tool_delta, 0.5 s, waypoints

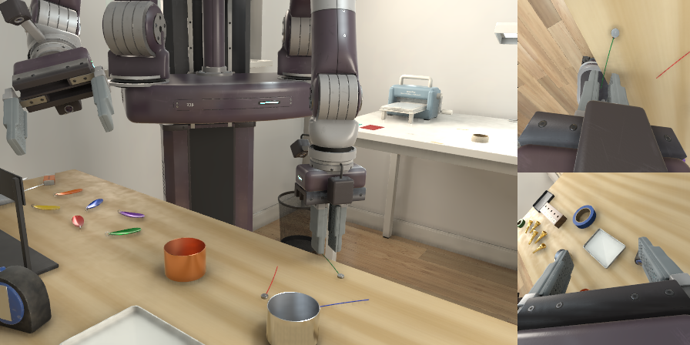R -234 119 552, 32 52 -79, -94 24 -22, 94. L 111 315 664, 0 100 -2, -96 0 -27, 17. Camera 341, 1 29 96, 100 -2 0

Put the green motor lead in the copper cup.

R499501499501500499500 L500500514500500500500
